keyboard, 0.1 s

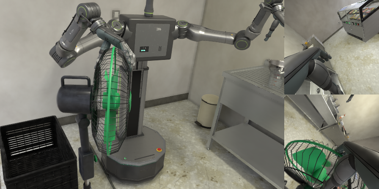R -90 322 903, 3 85 -52, 100 2 9, 114, tips 18 -14 147, 21 125 148, 1 124 149, -16 123 145, -33 114 127. L 777 235 1290, 0 100 0, -42 0 91, 114, tips 18 13 147, 25 -124 148, 5 -124 149, -15 -125 145, -33 -123 122. Camera 1567, 4 44 90, 100 -8 0

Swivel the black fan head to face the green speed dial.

R> a4 w4 q3 x9
